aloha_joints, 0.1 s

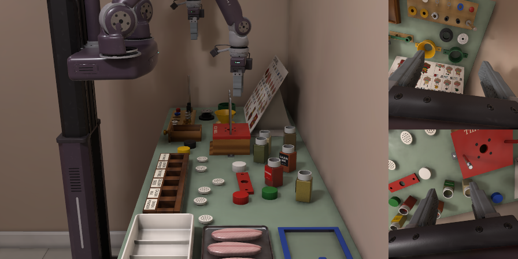R joints -20 36 23 92 0 30 28, 439 -50 247, -2 -1 -100, 14 99 -1, 55. L joints 54 17 13 110 0 40 -54, 271 480 377, 0 0 -100, 0 100 0, 94. Torso joints 890. Base. Camera 356 -1726 649, -4 95 -31, 100 4 -3
[0.944, 0.298, 0.221, 1.918, 0.001, 0.704, -0.944, 1.00, -0.349, 0.630, 0.406, 1.610, 0.000, 0.520, 0.490, 0.59, 0.890, 0.000, 0.000, 0.000]

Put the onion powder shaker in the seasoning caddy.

[0.944, 0.297, 0.221, 1.920, 0.000, 0.705, -0.944, 1.00, -0.341, 0.862, 0.359, 1.378, 0.003, 0.551, 0.541, 0.59, 0.890, 0.000, 0.000, 0.000]
